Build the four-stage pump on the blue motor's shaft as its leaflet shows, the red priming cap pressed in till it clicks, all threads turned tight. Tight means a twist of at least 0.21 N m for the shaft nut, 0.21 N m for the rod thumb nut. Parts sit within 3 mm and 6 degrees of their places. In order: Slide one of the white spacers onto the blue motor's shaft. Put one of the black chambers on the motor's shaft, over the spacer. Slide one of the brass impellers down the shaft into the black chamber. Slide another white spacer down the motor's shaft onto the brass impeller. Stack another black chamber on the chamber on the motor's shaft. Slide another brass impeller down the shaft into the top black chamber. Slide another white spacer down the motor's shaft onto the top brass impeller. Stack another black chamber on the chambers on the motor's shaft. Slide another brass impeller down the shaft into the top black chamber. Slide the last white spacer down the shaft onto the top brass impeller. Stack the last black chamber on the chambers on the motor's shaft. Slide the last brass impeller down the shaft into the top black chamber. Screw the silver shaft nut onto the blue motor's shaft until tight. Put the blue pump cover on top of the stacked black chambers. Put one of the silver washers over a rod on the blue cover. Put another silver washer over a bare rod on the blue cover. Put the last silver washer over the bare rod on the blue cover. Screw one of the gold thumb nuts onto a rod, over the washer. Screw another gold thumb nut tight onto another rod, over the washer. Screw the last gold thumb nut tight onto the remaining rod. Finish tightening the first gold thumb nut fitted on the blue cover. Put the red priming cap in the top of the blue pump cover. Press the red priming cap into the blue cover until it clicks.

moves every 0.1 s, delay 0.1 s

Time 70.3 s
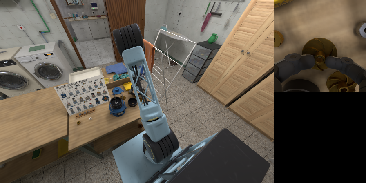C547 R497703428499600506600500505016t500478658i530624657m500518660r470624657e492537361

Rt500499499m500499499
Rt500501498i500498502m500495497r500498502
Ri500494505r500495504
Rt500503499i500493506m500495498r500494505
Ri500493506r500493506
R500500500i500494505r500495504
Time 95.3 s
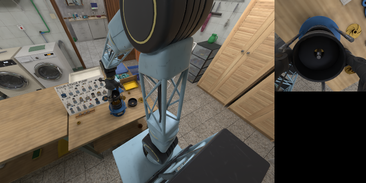C547 R452646377494600501525500597093t500438676i530595676m500555678r470603673e512505303

R500533500t500508500m500487499r500504498
R500527500t500503500m500496500r500501499
R501518500t500499500m500501500r500501500
R501508500r500499501
Rt500499500r500496503
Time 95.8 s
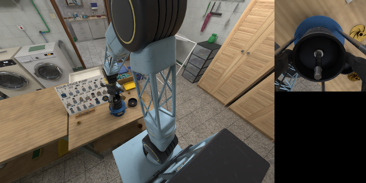C547 R452659378494600502525500597096t500437676i530595676m500556678r470604673e505508310

Rt500499500m500501500
Rt500496500i500504498m500504500r500502499
Rt500491500i500512494m500509500r500510494
Rt500490500i500520489m500511500r500512492
Rt500493500i500520488m500507500r500516489
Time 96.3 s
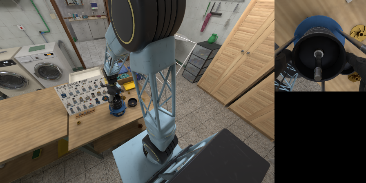C547 R452659378494600502526500597111t500430676i530605671m500564678r470608670e505508311

R500495500i500516489r500510493
R500485500t500499500i500511491r500511492
R500471500t500498500i500508493m500497500r500509492
R500456500t500502500m500494500
R502449501t500506500m500490500
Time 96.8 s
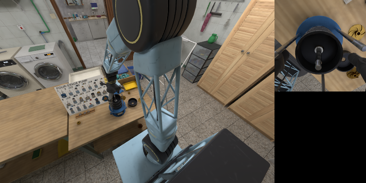C547 R452651377494600502526500597117t500426676i530623658m500566678r470622659e508507307

R506450503t500510500m500489500
R516461509499499500500t500511500m500489500
R530474518499498500500t500510500m500489500
R542489525499498500500t500508500m500488495
R548501528499498499500t500508500m500488490
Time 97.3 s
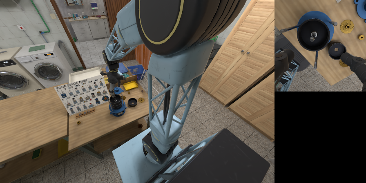C547 R461631382493600502524500597089t500437676i530625657m500550678r470625657e519504297

R549513527500498499500t500509500m500489486
R548520526500498499500t500509499m500490486
R547526525t500509499m500490491
R544530525500498500500t500510495m500490496
R541535523t500511490m500492499
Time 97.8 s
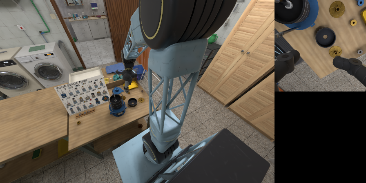C547 R484640396494600500521501598060t500449675i530625657m500532661r470625656e519505304

R538538521501498500500t500511485
R535542519501498499500t500510486
R532545517501498499500t500510491
R528548515t500508496
R524551513501498500500t500507499
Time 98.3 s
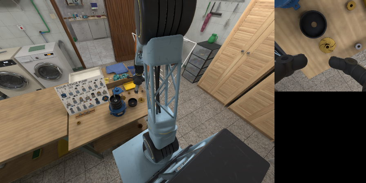C547 R503660406494600500517501599036t500466658i530625657m500525660r470625656e515509321

R520553511t500498503m500499500
R516555509501498500500t500504501m500499500
R511553506501498500500t500503500m500499500
R507549504m500501500
R504539502501499500500m500501500
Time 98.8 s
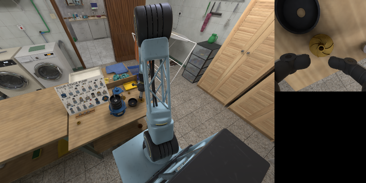C547 R511689411494600500513501599029t500472658i530625657m500524660r470625656e513522349

R501528501
R500516500
hold
hold
hold
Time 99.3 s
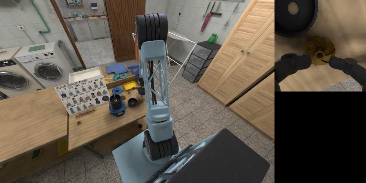C547 R512697411494600501513500599030t500472658i530625657m500525660r470625656e514527355

hold
R500506500
R501511500t500501500m500498500
R501515500t500505500m500495500
R501512500
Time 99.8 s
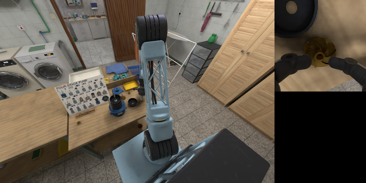C547 R512700411494600501513500599029t500473658i530625657m500525660r470625656e514528357

R500507500m500495500
R500503500t500503500m500495500
R500500500t500503500m500495500
Rt500503500m500495500
R500499500t500504500m500495500
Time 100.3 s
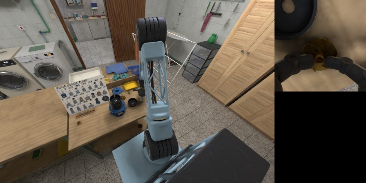C547 R512703411494600501513500599016t500478658i530625657m500517660r470625656e514530360

R500499500t500501498i500499501m500497498r500499501
R500499500t500502498i500495504m500496497r500495505
Ri500493506m500496497r500493506
R500499500t500503499i500493506m500494498r500493506
Rt500504499i500492506r500495504
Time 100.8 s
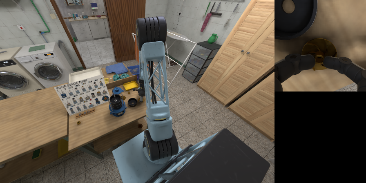C547 R512702411494600501513500599013t500479658i530620661m500516660r470620661e514530359

Rt500505498i500492506m500493497r500494505
Rt500506497i500493505m500492496r500494505
Ri500493505m500491496
Rt500507496i500494504m500490495r500498501
Ri500494503r500499501
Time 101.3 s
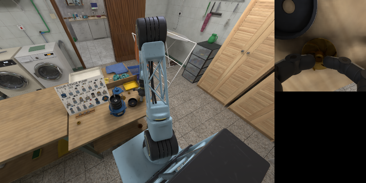C547 R512702411494600501513500599013t500479658i530609669m500515660r470613667e514529359

R500496500t500508496i500495503m500489494r500499501
R500491500i500494503m500488494r500500499
R499482499i500493504r500499500e494490485
R497473498r500498501
R493462496500501500500i500495502r500492505
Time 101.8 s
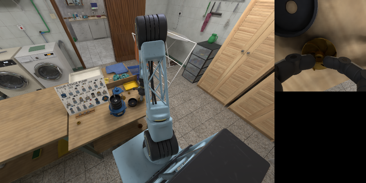C547 R512698411494600501513500599013t500479659i530600674m500515660r470609669e514528356

R489455494500502500500
R484450491i500497501
R478449488499502500500
R475449486
R473451485500502499500
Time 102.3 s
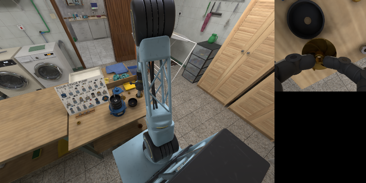C547 R505674407493600501516500599013t500479659i530596676m500515660r470601674e511516336

R470452484500502499500
R468454483499502500500
R466455482499502500500
R465457481
R463458480499502500500
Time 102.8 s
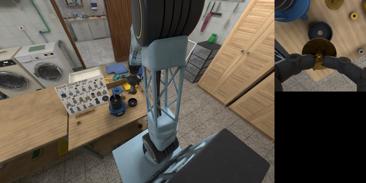C547 R489651398494600502520499598013t500479659i530595676m500515660r470601674e514507313

R462461479499502500500
R461463479
R459465478500501500500
R457468477500502500500
R456473476499502500500
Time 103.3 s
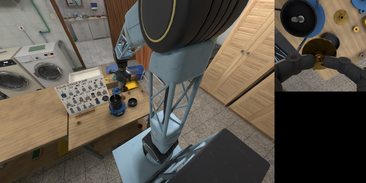C547 R470632387495600502522499597013t500479659i530595676m500515660r470601674e519504299

R459484477499502501500
R465499480
R476510487
R487515493499501500500
R495513498
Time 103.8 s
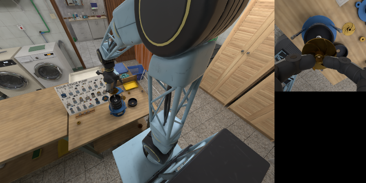C547 R453629377494600502525500597013t500479659i530595676m500515660r470601674e519504296

hold
hold
hold
hold
R501507500
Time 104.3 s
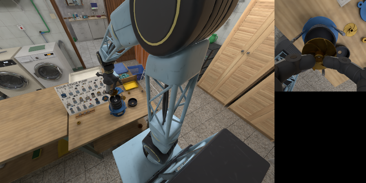C547 R452632377494600501526500597013t500479659i530595676m500515660r470601674e517504297

R501515500
R501521500
R500523500
R500521500
R501520500
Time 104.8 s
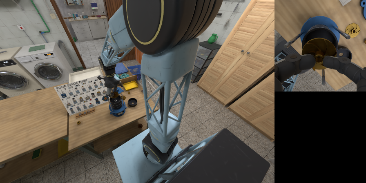C547 R452641377494600501526500597013t500479659i530595676m500515660r470601674e514505300

R501520500
R501522500
R500526500
R500529500t500506497m500491495
R500524500t500502499m500497499
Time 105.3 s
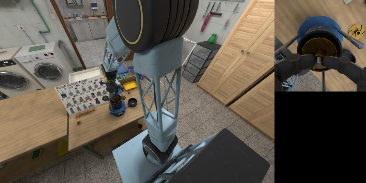C547 R452654377494600501526501597012t500479659i530595676m500515660r470601674e507507308

R500516500t500499500m500501500
R501507499
Rt500498500m500502500
Rt500498500
R500501500t500495500m500504500
Rt500492500i500510495m500510500r500508495
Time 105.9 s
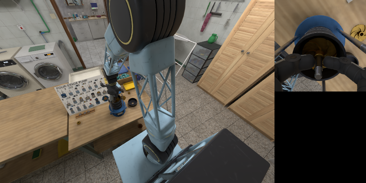C547 R452658377494600501526500597014t500478658i530595676m500515660r470601674e505508310

Ri500517491m500511500r500513491
Rt500494500i500517490m500509500r500518487
Ri500516489m500506500r500514490
R500496499t500496500i500514490m500505501r500511491
R500486500i500511492r500506495
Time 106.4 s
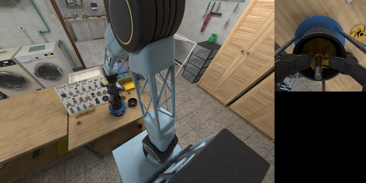C547 R452658377494600501526500597031t500471657i530613666m500525659r470618663e505508310

R500472500t500500501i500507494m500502501r500504496
R500458500t500503500i500502498m500499499r500502498
R499452501500499500500t500507499i500498501m500493498r500497502
R499456504501497500500t500503500i500503497m500497500r500501499
R496468515501494499500t500501500i500504497m500498500r500501500
